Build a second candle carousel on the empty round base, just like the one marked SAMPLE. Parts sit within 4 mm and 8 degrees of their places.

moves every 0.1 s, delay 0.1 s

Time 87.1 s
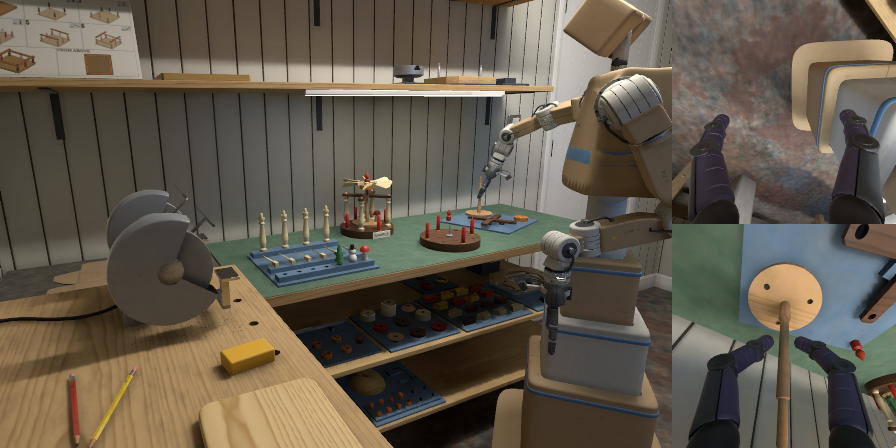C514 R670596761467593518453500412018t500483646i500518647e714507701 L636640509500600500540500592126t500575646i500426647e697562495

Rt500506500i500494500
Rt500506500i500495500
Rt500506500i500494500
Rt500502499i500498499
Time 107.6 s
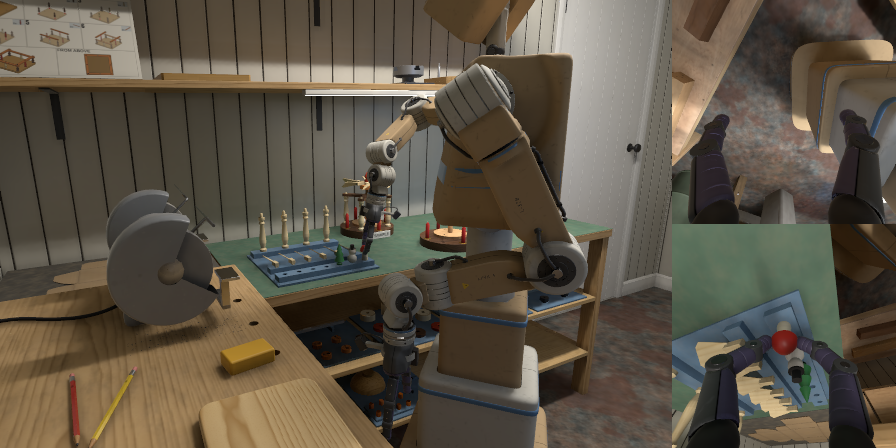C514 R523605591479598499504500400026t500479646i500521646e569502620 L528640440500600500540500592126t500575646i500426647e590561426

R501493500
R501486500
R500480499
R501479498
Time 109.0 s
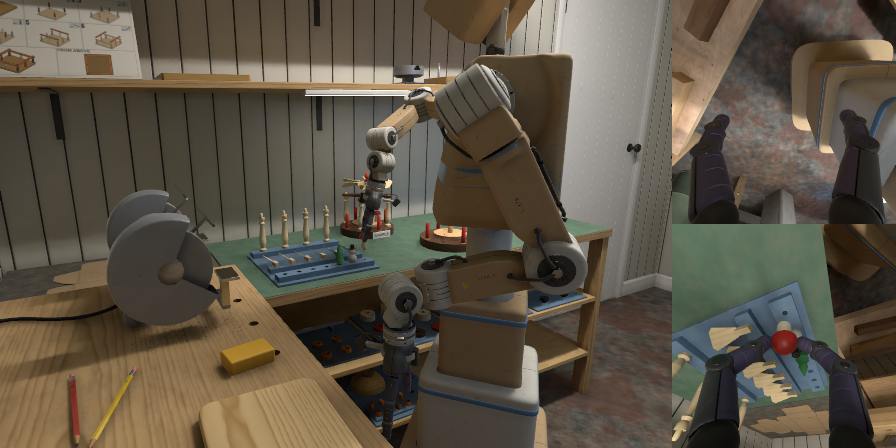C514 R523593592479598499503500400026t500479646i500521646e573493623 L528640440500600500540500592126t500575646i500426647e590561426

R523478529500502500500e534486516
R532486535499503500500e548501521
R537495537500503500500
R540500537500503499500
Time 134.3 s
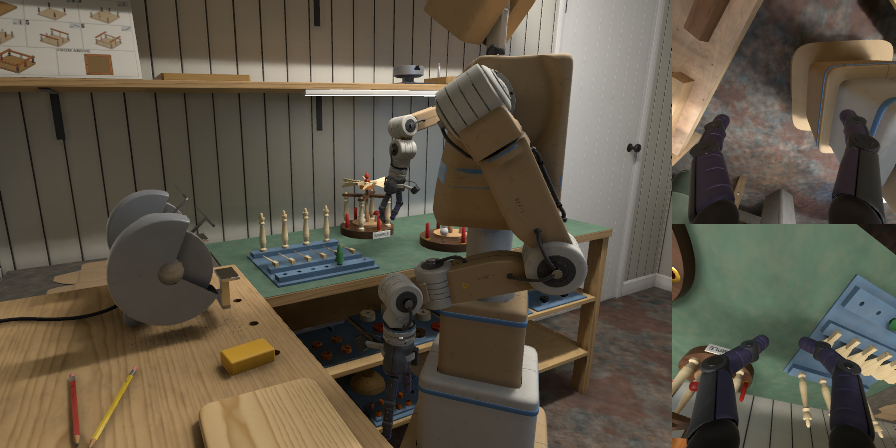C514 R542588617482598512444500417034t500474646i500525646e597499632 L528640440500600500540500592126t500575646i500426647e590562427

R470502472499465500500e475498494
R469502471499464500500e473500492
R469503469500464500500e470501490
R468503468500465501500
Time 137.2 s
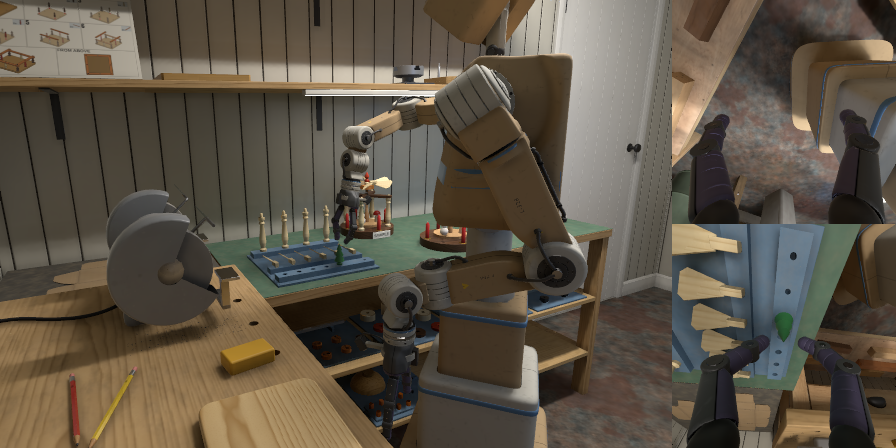C514 R505596582482598488553499415026t500478645i500520645e559504613 L528640440500600500540500592126t500575646i500426647e590562426

R498517498t500498502i500504502e493508492
R498513498t500497501i500505502
hold
R501501499
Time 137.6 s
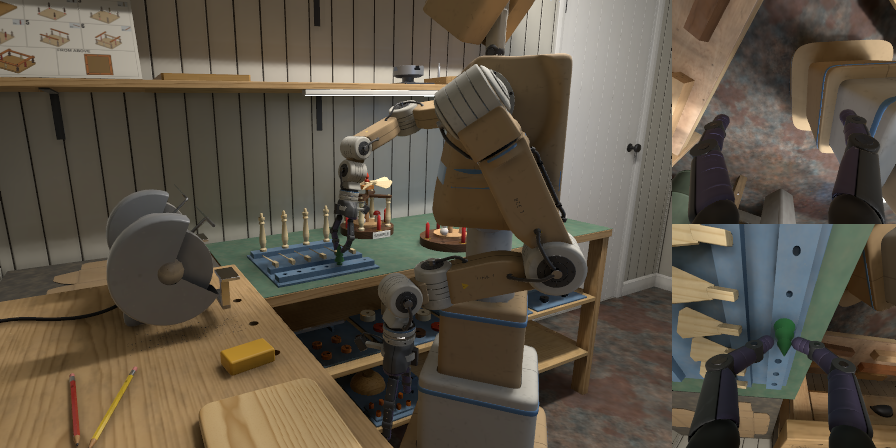C514 R504603581483598489553500415026t500478646i500521646e557506610 L528640440500600500540500592126t500575646i500426647e590562426

hold
hold
hold
Rt500504500i500495500
R500499499
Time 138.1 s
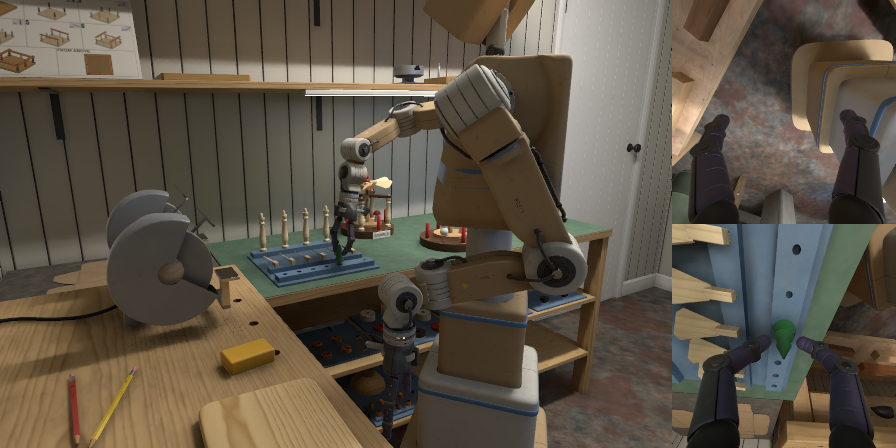C514 R504603581483598489553500415028t500477646i500522646e557506610 L528640440500600500540500592126t500575646i500426647e590562427

Rt500504500
Rt500504500i500495500
Rt500504500i500495500
Rt500504500
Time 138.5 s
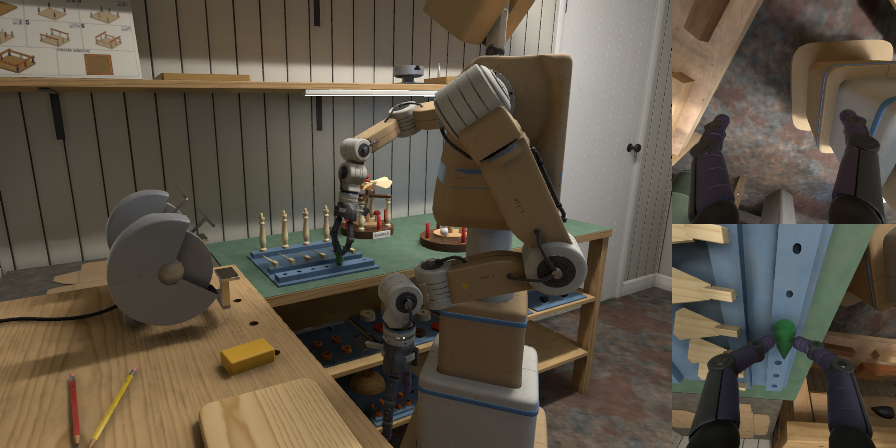C514 R503603581483598489553500415017t500482646i500516647e557507610 L528640440500600500540500592126t500575646i500426647e590562426

Rt500504500i500495500
Rt500499500i500499500
Rt500503499i500494498
Rt500506497i500489495
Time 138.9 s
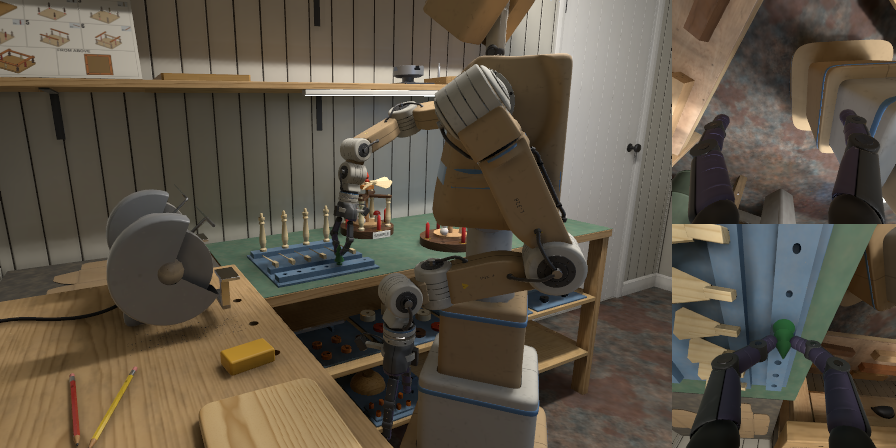C514 R503603581483598489553500415014t500483646i500514647e557507610 L528640440500600500540500592126t500575646i500426647e590562426

Rt500510496i500487494
hold
hold
hold
R501492499
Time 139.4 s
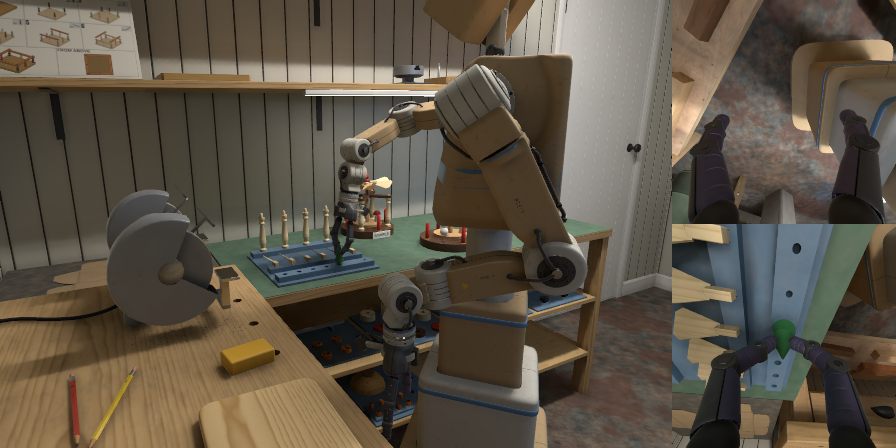C514 R503603581483598489553500415011t500485645i500512646e557507610 L528640440500600500540500592126t500575646i500426647e590562426

R501486499
R501480500
R501479500
R501485500
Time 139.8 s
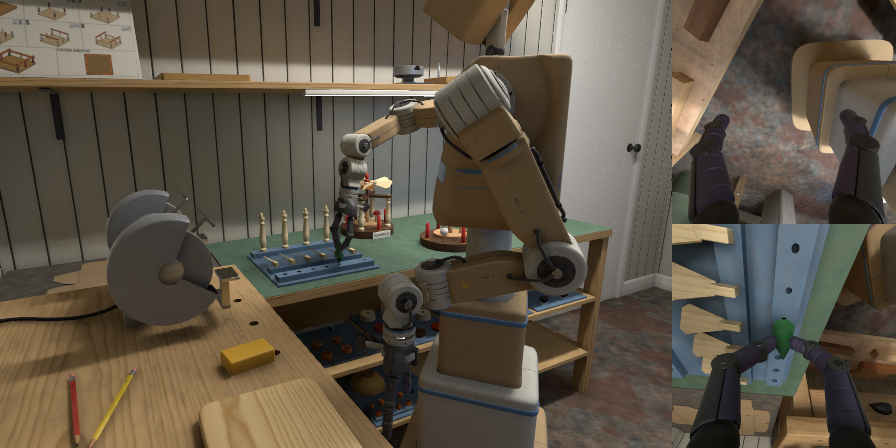C514 R503598581482598489553500415011t500485645i500512646e558503611 L528640440500600500540500592126t500575646i500426647e590562426

hold
hold
hold
R508498504
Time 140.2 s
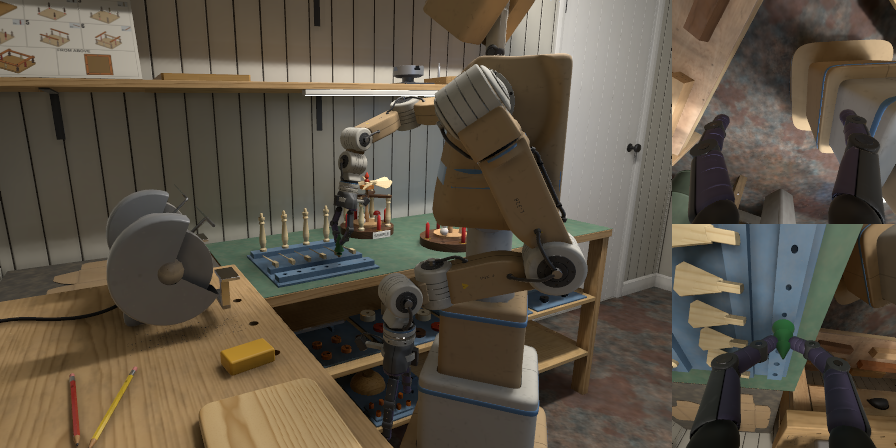C514 R504595581483598489553500415011t500485645i500512646e558502612 L528640440500600500540500592126t500575646i500426647e590562427

R517496509
R527495519500498500500
R535495527499495500500
R538496534499492500500
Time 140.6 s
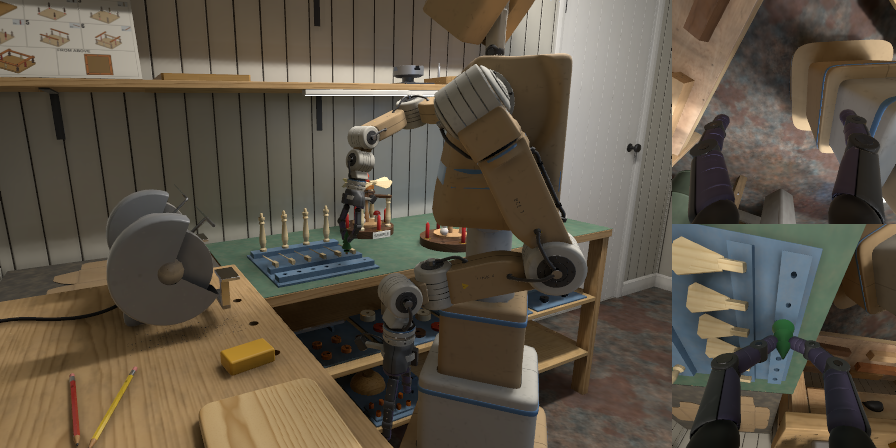C514 R513594588483598489555500417011t500485645i500512646e568501620 L528640440500600500540500592126t500575646i500426647e590562427

R539496539500491500500
R538496542500490499500e540492521
R537497543500490499500e539492517
R534497543500489499500
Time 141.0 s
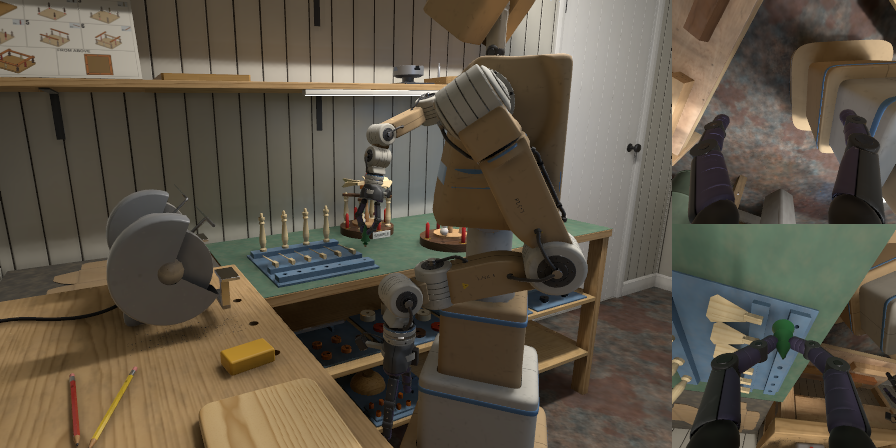C514 R529593605484598486566500425011t500485645i500512646e585498629 L528640440500600500540500592126t500575646i500426647e590562426

R533498544500489499500
R534498545500489500500
R534498544500488500500
R535498543501488500500
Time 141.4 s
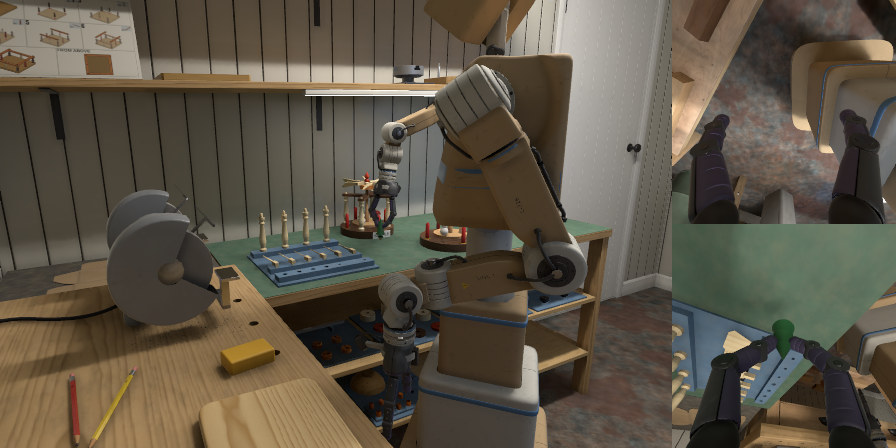C514 R543593624487598483577499437011t500485645i500512646e599497632 L528640440500600500540500592126t500575646i500426647e590562427

R536498541501488499500
R537498539501488499500
R540498539501488499500
R542499537501488500500
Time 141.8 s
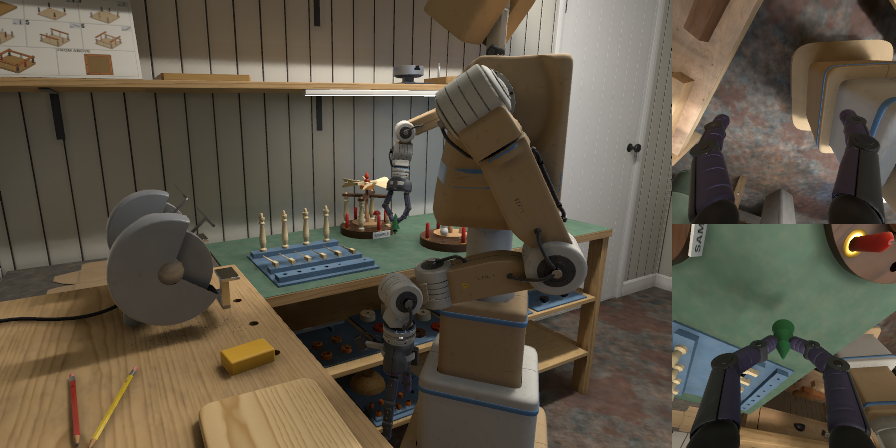C514 R559593641491598482587499451011t500485645i500512646e608497633 L528640440500600500540500592126t500575646i500426647e590562427

R544498535500489500500e516506500
R547498532500489499500e514506500
R548498528501489499500e513503499 Le500500498
R549498525501489500500e513500499
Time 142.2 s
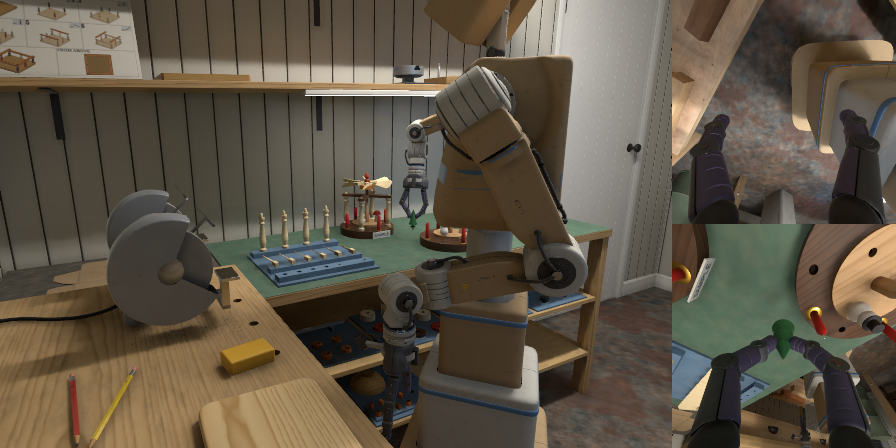C514 R578593654494598480594499465011t500485645i500512646e615499633 L528640440500600500540500592126t500575646i500426647e590562426

R550499521501491500500
R549501516501492499500
R547502510501493499500
R537501505
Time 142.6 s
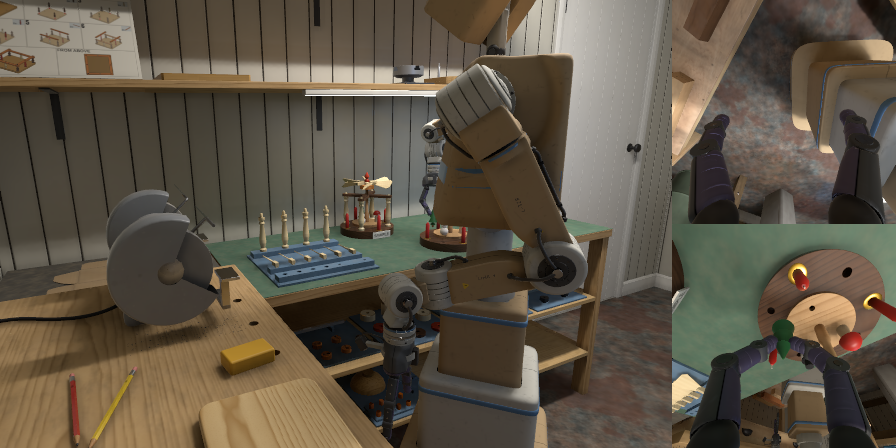C514 R598593662496598480597499476011t500485645i500512646e622500632 L528640440500600500540500592126t500575646i500426647e590562427

R526501501
R513500499
R505499498
hold
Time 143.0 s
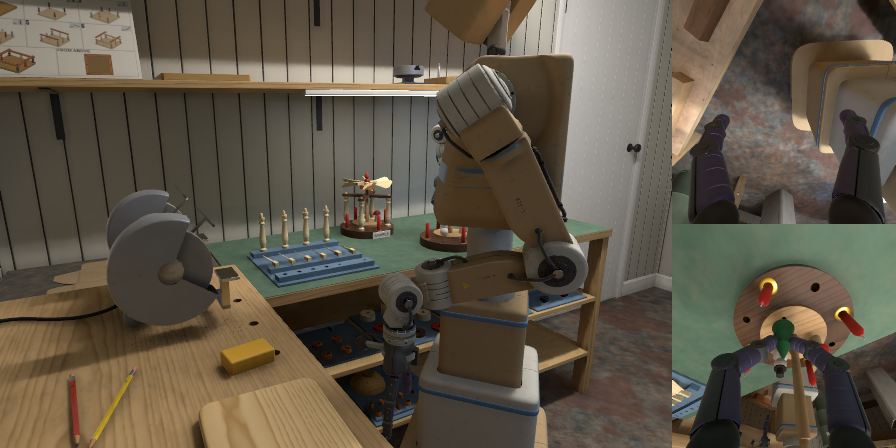C514 R605594662497598480597499477011t500485645i500512646e625500631 L528640440500600500540500592126t500575646i500426647e590562427

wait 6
R500497498
hold
R500498498
hold
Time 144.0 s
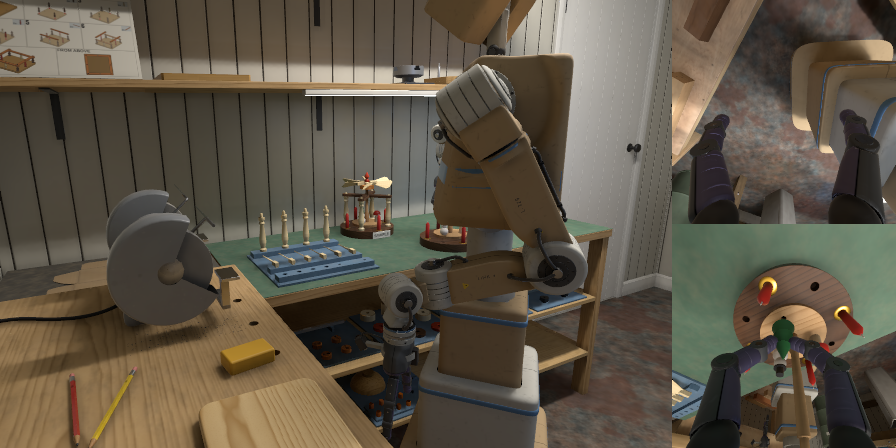C514 R605594662497598480597499477011t500485645i500512646e625500631 L528640440500600500540500592126t500575646i500426647e590562427

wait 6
R501501498t500513494i500482492
R501503497t500517492i500477488
R501504497i500476488
R501502498
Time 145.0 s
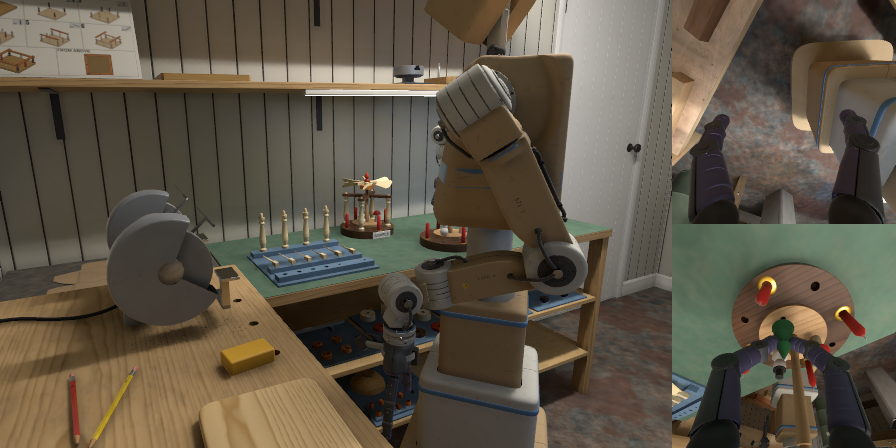C514 R605596662497598480597499477009t500486645i500512646e625501631 L528640440500600500540500592126t500575646i500426647e590562427

R501502499
R501502499
R500502499
R500501498
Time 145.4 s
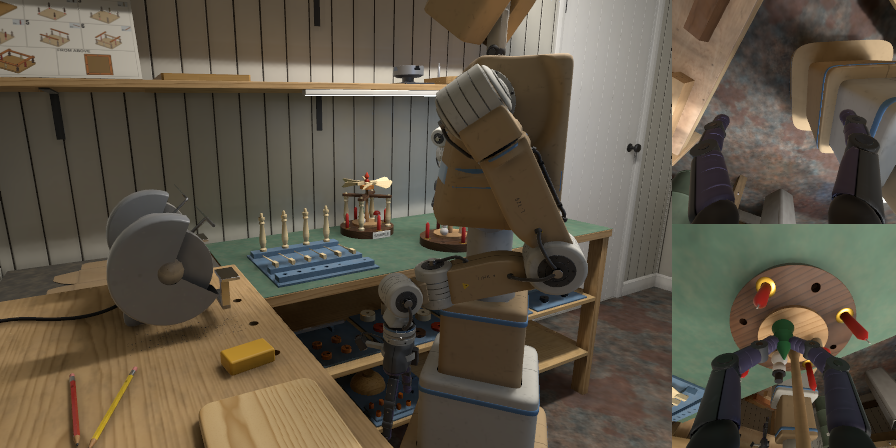C514 R605597662497598480597499477009t500486645i500512646e625501631 L528640440500600500540500592126t500575646i500426647e590562427

hold
hold
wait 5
R500500499
R501502499
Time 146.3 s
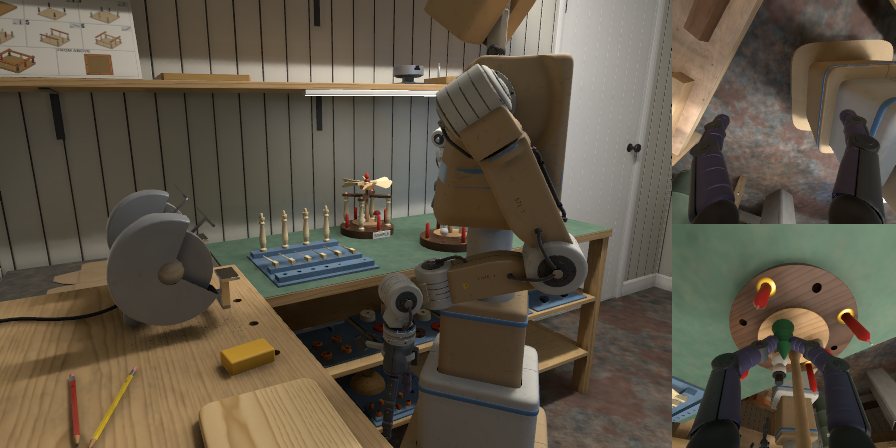C514 R605598662497598480597499477009t500486645i500512646e625501631 L528640440500600500540500592126t500575646i500426647e590562427

R501502498
hold
R500499498
hold
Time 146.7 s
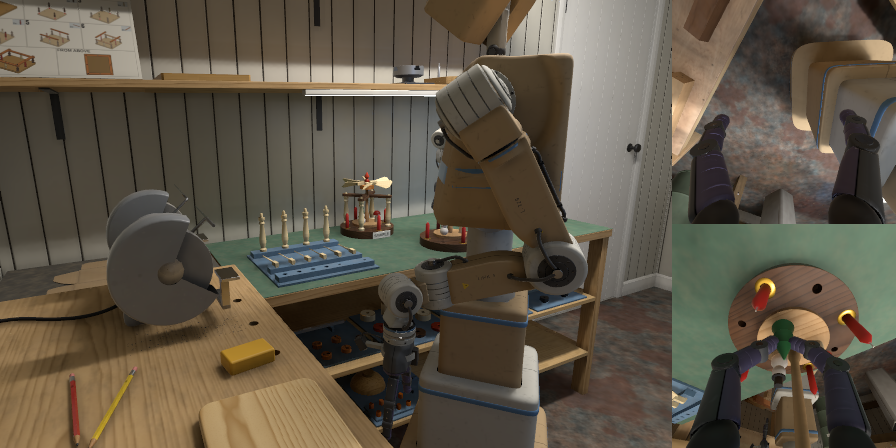C514 R605599662497598480597499477009t500486645i500512646e625501631 L528640440500600500540500592126t500575646i500426647e590562426

hold
Rt500508497i500487495
Rt500501500i500499500
Rt500498500i500502500
